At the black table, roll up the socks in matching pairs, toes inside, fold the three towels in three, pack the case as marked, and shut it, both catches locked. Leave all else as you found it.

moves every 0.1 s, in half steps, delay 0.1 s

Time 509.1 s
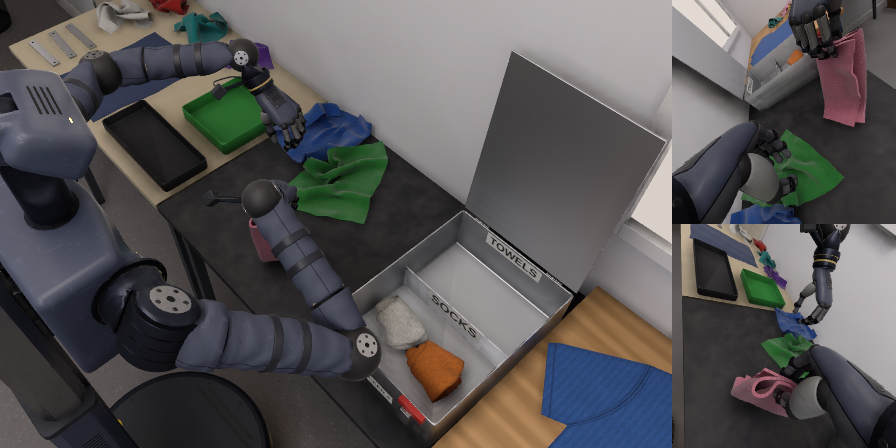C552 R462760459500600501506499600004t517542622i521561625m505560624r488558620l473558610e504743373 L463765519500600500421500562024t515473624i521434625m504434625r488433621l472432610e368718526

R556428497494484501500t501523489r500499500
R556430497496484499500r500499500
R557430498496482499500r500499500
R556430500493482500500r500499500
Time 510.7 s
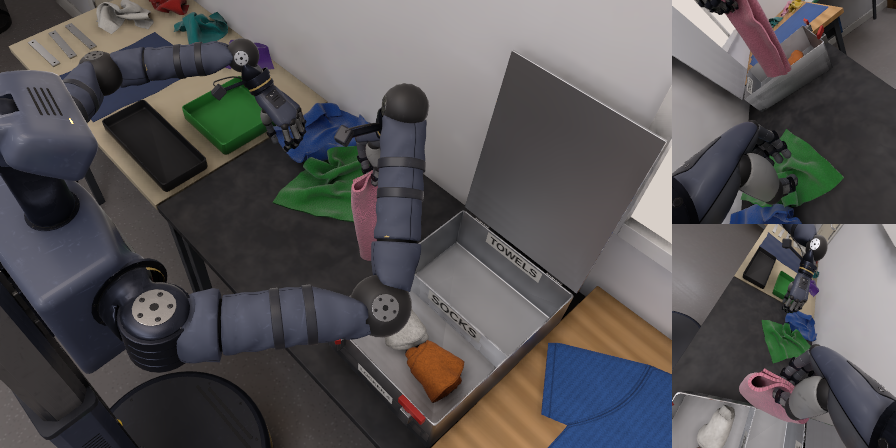C552 R516719448511597478457525587003t519541622i520561625m504558624r488553620l473556609e513707373 L463765519500600500421500562024t515473624i521434625m504434625r488433621l472432610e368719526

R568500445493490495500m501494497e503470468
R567500446493490495500t500525488e502478477
R567500446493490495500e501480481
R565500448492490494500e498478479
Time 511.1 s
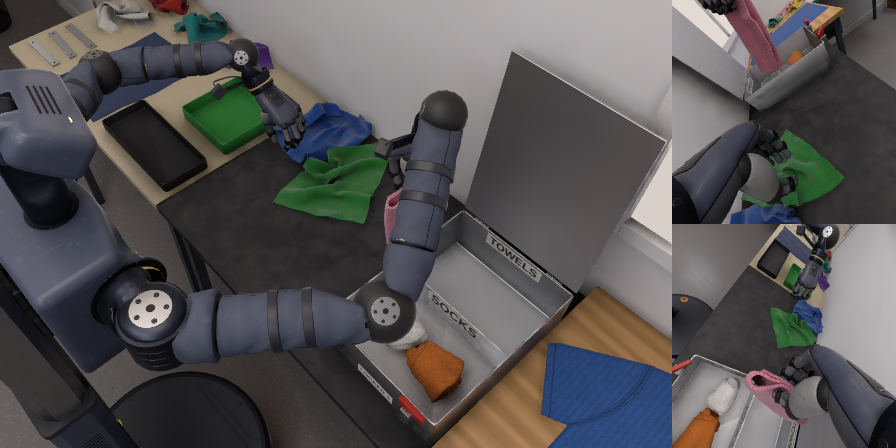C552 R531718437516595474451530582003t519541623i520561625m504558624r488553620l473556609e514701367 L463765519500600500421500562024t515473624i521434625m504434625r488433621l472432610e368718526

R565498448493490495500l500499500e499474484
R567500446493490495500
R567500446492490494500
R567500446492490494500
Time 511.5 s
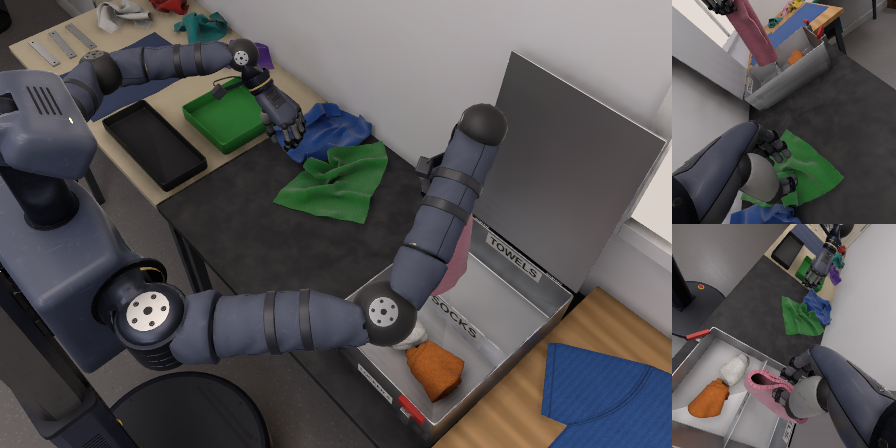C552 R546718426521593471446536576003t519542623i520561626m504558624r488553620l473556610e513697364 L463765519500600500421500562024t515473624i521434625m504434625r488433621l472432610e368718526

R565500448493490495500
R560500452493490495500i500481493
R537500467
hold
